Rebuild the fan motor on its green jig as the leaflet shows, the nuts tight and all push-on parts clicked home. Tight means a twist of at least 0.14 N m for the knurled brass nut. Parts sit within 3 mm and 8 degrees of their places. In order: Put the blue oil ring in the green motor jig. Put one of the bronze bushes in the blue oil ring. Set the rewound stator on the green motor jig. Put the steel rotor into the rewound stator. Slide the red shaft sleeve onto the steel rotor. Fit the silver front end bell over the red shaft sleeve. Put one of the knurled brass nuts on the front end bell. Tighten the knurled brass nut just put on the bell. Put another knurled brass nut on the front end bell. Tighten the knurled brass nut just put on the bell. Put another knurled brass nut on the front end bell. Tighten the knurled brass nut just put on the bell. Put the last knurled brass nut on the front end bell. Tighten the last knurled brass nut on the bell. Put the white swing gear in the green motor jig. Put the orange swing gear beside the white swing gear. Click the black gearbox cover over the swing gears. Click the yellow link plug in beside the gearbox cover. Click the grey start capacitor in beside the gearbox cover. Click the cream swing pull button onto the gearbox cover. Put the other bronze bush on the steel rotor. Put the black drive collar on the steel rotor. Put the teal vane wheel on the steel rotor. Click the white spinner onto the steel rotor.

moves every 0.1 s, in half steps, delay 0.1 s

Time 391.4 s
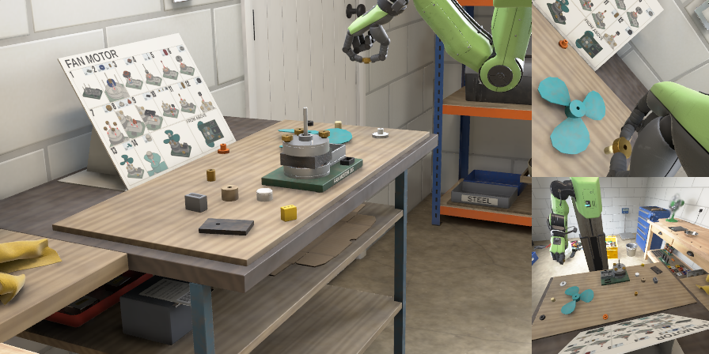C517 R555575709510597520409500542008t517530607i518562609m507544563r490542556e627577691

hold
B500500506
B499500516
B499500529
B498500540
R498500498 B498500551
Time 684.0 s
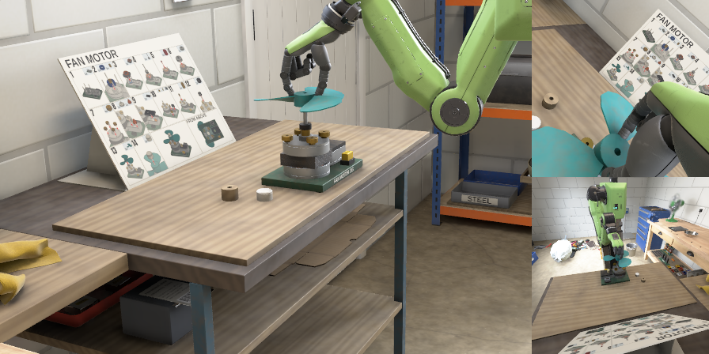C517 R517576637499600502403499525023t515521624i515573625m506545563r490542556e586583619

R496500499
hold
hold
R500502500
R500504500
R500506500
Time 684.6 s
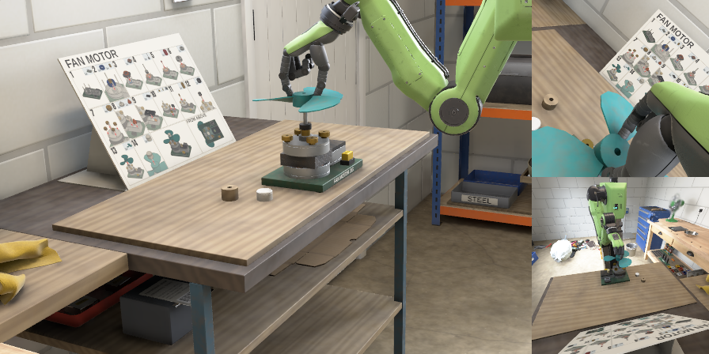C517 R516576637499600502403499525023t515521624i515573625m506545563r490542556e586583619

R500506500
R500506498
R500508498
R500510500
R500510500
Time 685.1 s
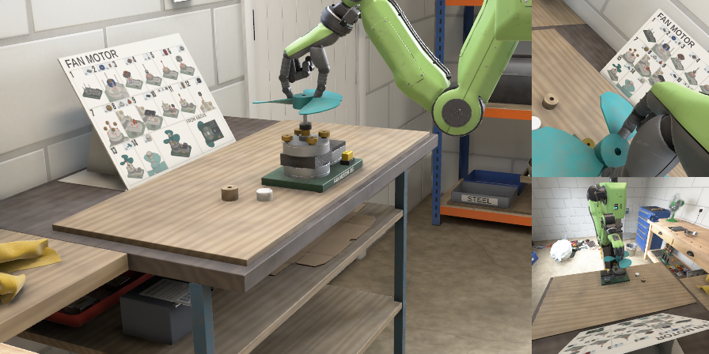C517 R516577637498600502403498525023t515521624i515573625m506545563r490542556e587583618

hold
R500510500t500522495m500500499r500501500
hold
hold
R502500500
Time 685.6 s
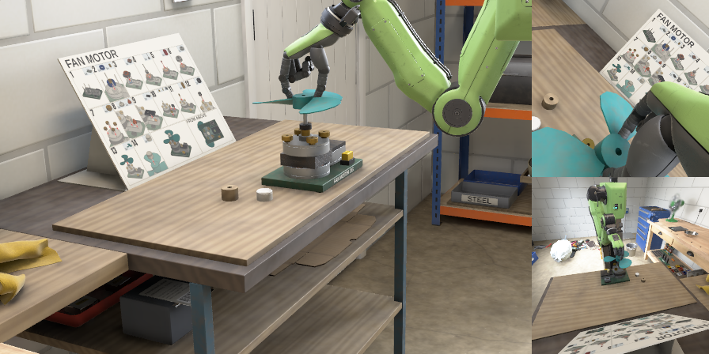C517 R516577637498600502403498525023t514521624i514573625m506545562r490543556e587583618

R502490500
R500490500
hold
hold
hold
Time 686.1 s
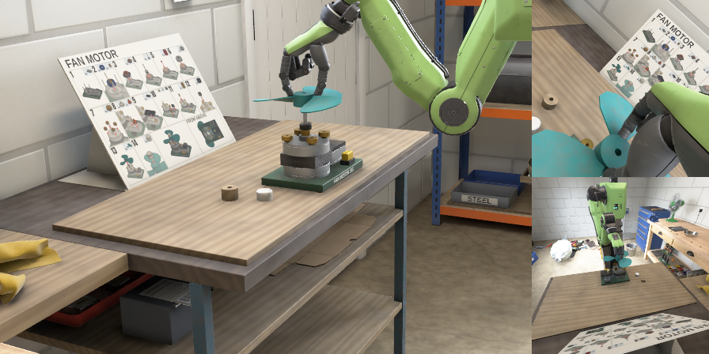C517 R516576637499600502403499525023t514521624i515573625m506545562r490543556e586583619

R498502500
R498504498
R500506498t503522495
hold
R500502500
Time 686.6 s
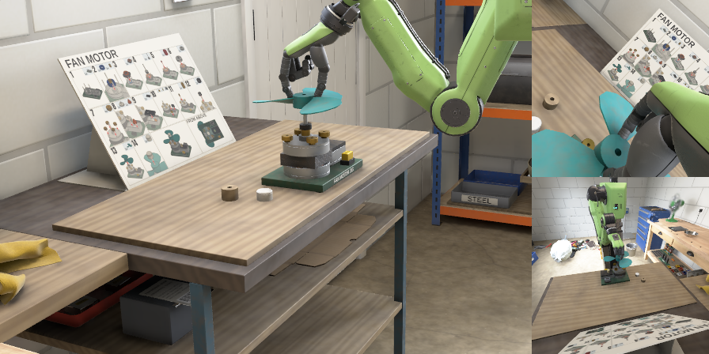C517 R516577637499600502403499525023t515521624i515573625m506545562r490543556e586583618

hold
R498500500
R498500498
R500500498
R502500498
R502500500
hold
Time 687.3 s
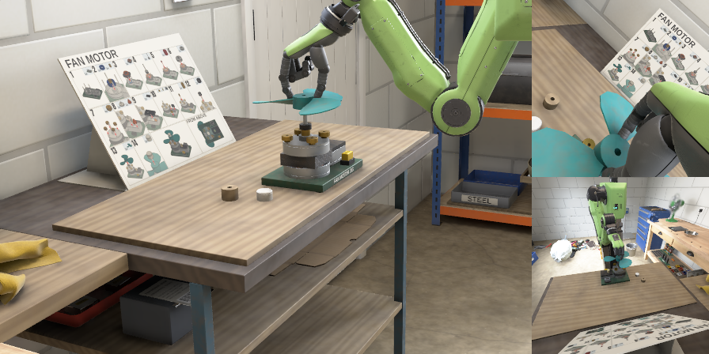C517 R516577637499600501403499525023t515521624i515573625m506545562r490543556e587583618

hold
R500500500
R498500500
hold
R498500498
R500502498500498500500
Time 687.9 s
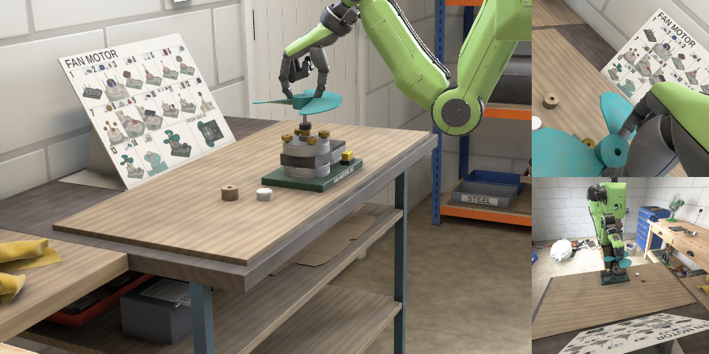C517 R516577637499600501403499525023t515520624i515573625m506545562r490543556e587583618

hold
R502500500500500500500
R500500500
R500502500
R500504500
R500506500
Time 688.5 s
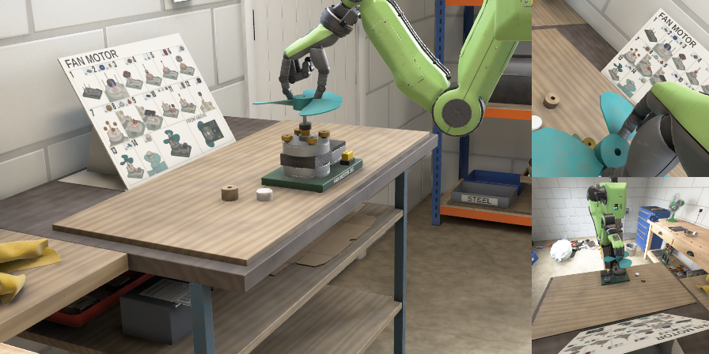C517 R516578636499600502403499524023t515521624i515573625m506545562r490543556e587583618

hold
hold
hold
R500506500
R500512498
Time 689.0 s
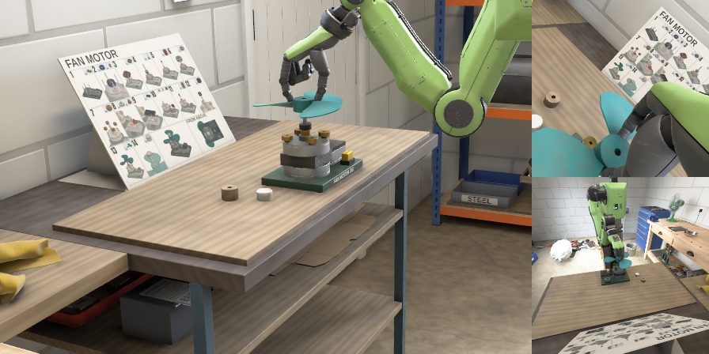C517 R516579637499600502403499524023t515520624i515573625m506545562r490543556e588584618

R502520498
R502524500
R500520500
R500512500
R500508500
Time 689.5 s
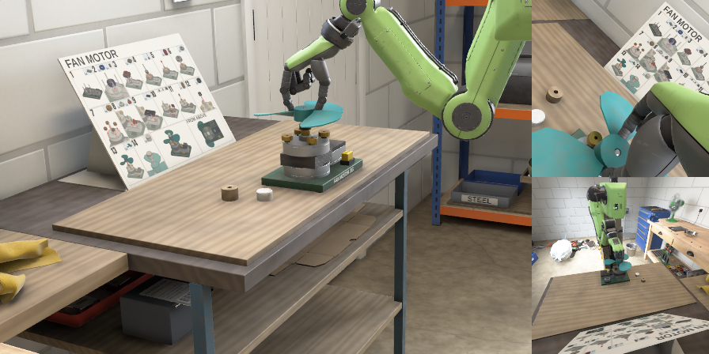C517 R516584636499600502403499524023t515521624i515573625m506545562r490543556e592585617

R500508500t501517496i503483496
Rt500506499i501494499
R500502500t500499500i500501500
Rt500498500i499502500
Rt500497500i499503500
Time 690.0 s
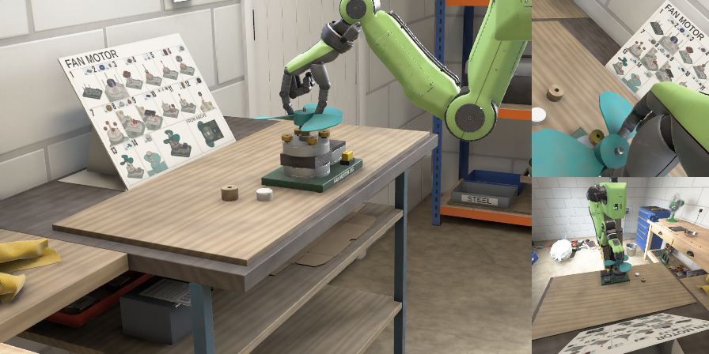C517 R516585636499600502403499524025t515519624i515574625m506545562r490543556e592585616

Rt500496500i500504500
Rt500495500i500505500m500499505r500498504
Rm500499506r500497506
Rm500501507r500498508
Rm500500506
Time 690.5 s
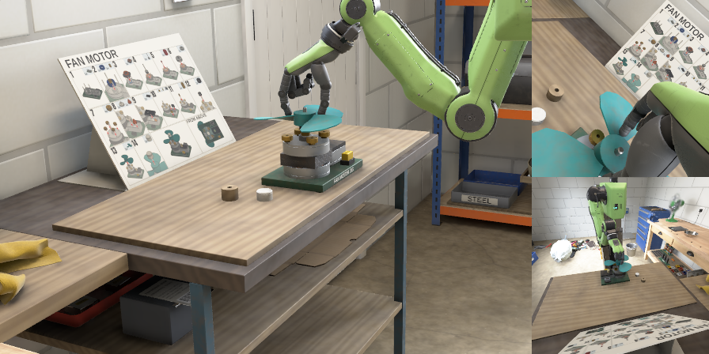C517 R516585636499600502403499524033t515514624i514580625m506544566r490541559e592585616

Rm500500505r500500504
Rm500499504
hold
Rr500500501
hold
R500496500
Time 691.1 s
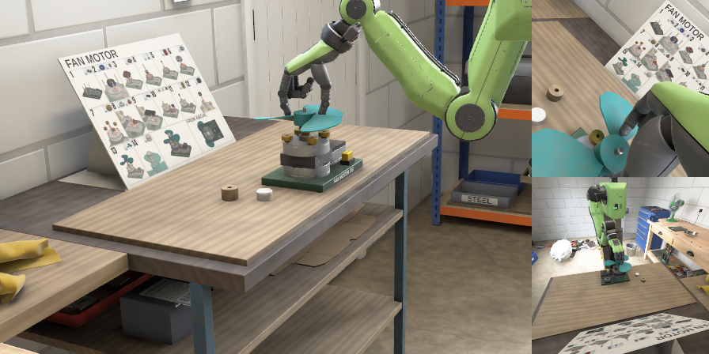C517 R516585636499600502403499524034t515513624i514580625m506543574r490540566e592585616

R500482500
R500464500
R500456500
R500458500
R500474500
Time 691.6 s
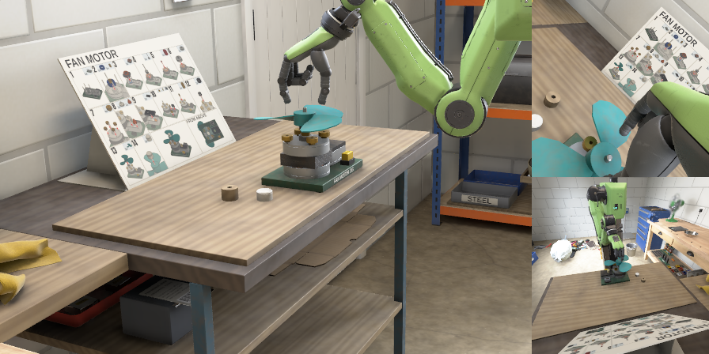C517 R516577636499600502403498524034t515513624i514580625m506543574r490540566e586583618

hold
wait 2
Ri501501500m500500501
Rt500494501i502508501m499501512
Rt500485501i505516501m498514535
Rt500479499i506521499m499537546
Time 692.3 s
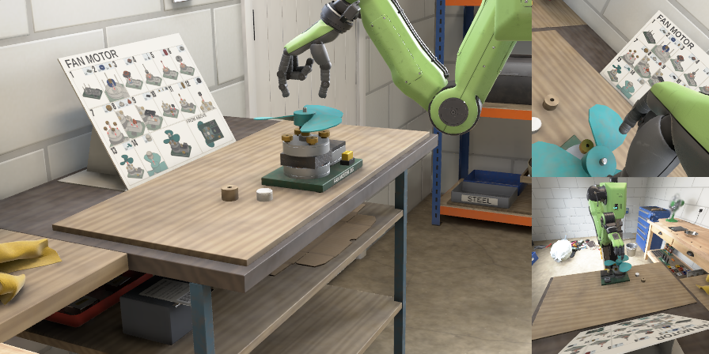C517 R516576637499600502403499524040t515509625i516586626m506543582r490540566e585583619

Rt501482498i506514499m501557536
Ri505509498m502542517
Rm501527502
Rm500512498
Rt500499500m500507499
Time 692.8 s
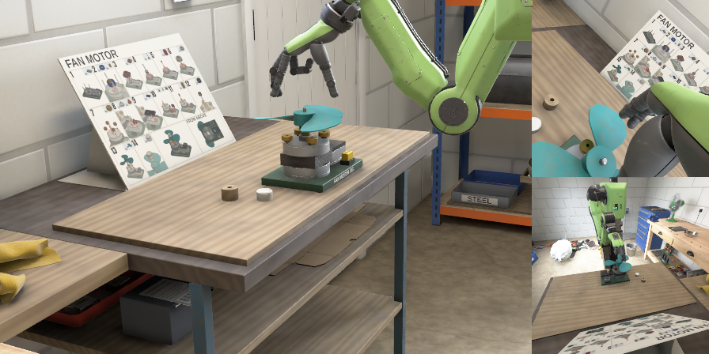C517 R516576637499600502403499524096t515488623i524605624m506604626r490540566e585583619

hold
R503496509500504500500t500512501i500492501m500491500
R508490528500516500500i500488501m500488500
R513488545498526500500t500514501i500487500m500489500
R518494555498532500500i500489500m500488500
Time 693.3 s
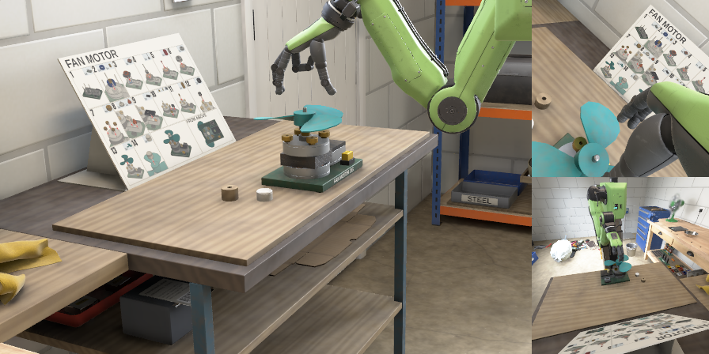C517 R518574641499600501406499534080t515499624i524593625m506595625r490540566e586582624

R519500562500534500500t500508500i500488500m500488500
R519504562500534500500t500503498i500488500m500488500
R519504562500534500500t499501498i500490500m500489500
R519504562500534500500t499508500i500495500m500495500
R517504557500532500500t500501500i500499500m500499500
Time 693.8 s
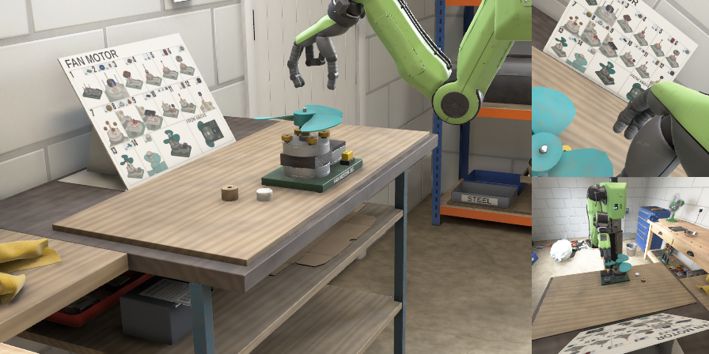C517 R522575656499600501419499559057t515507624i524578625m506579625r490540566e591581636

R514504551498528500500t500506500i500497500m500498500r500500499
R511502536500520500500t500501500i500499500r500499500
R505500519500510500500t500505500r500499500
Rt500505500
R500500500t500505499i500498499m500497499r500501500
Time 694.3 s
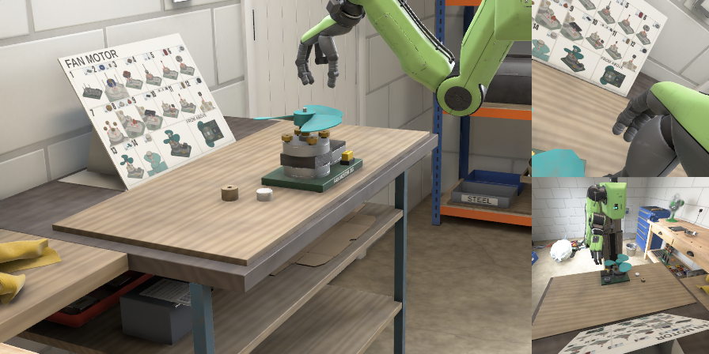C517 R525575665500600500432500573047t515515625i524576625m506576625r490540566e595579645

Rt501512498i499494499m500494498r500501498
Rt500501500i500501500m500501500r500501500 B500500503
Rr500500501 B499500513
B498500529
B496500546
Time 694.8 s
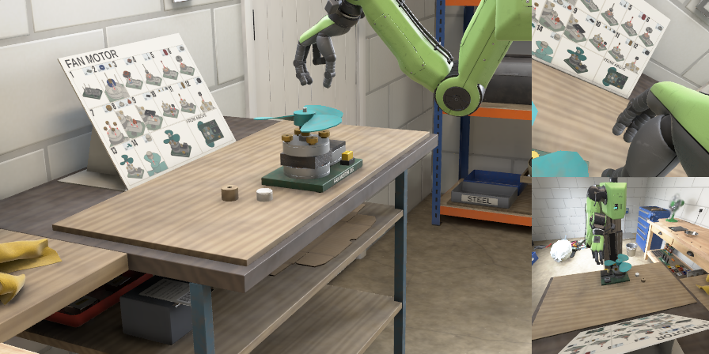C517 R522576661499600500429500570043t515518624i524576625m506576625r490540566e592579644

R498500498 B495500558
R498498498 B494500567
R498498498 B494500571
B494500572
B495500567
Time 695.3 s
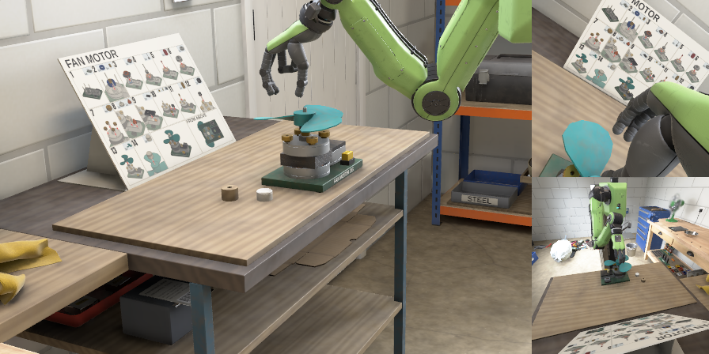C517 R506575637500600500415500553044t515518624i524576625m506577625r490540566e580579636

B496500560
B496500547
B497500533
R502500502 B498500516
hold
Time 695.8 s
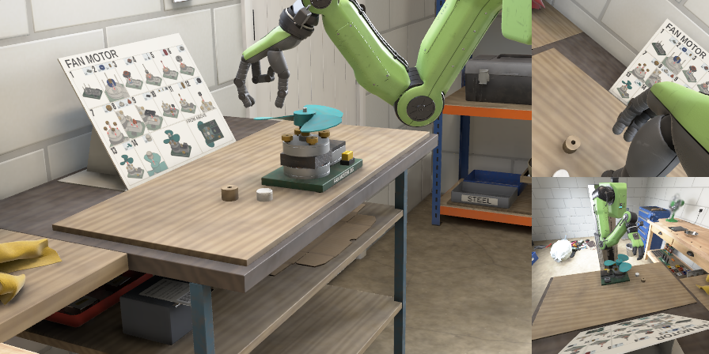C517 R497575615500600500407500537044t515518624i524576625m506577625r490540566e568579626

R502500502
hold
hold
hold
R497524493500496500500
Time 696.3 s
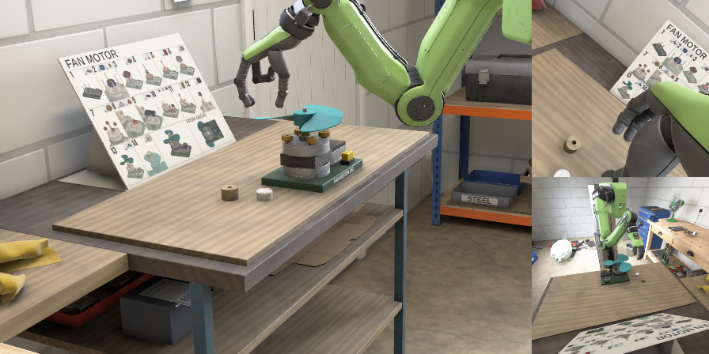C517 R497575615500600500407500537044t515518624i524576625m506577625r490540566e569579626

R493552491500492500500
R497574493500490500500
R499582496500492500500
R500580498500494500500
R500570500500494502500
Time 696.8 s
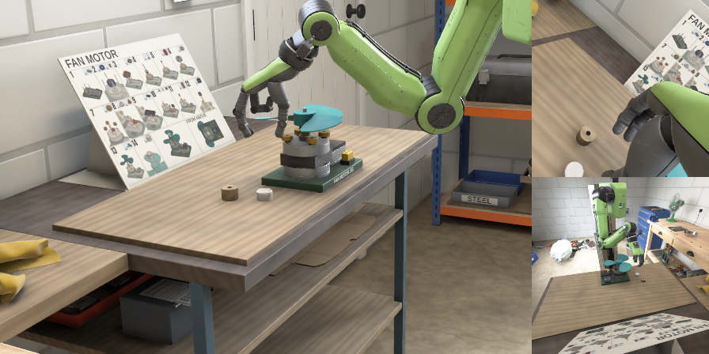C517 R496591614500600500405500531044t515518624i524576625m506577625r490540566e578583625

R500556500500494502500
R500542498
R500524498500498500500
hold
hold
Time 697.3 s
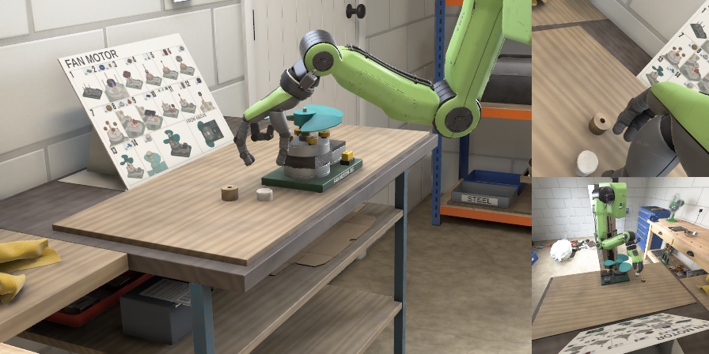C517 R496603614500600500404500528044t515518624i524576625m506577625r490540566e585585625

hold
R500524490500494500500
R497548481500488500500
R499556482500488500500
R498550488500492500500
R501542494500494500500
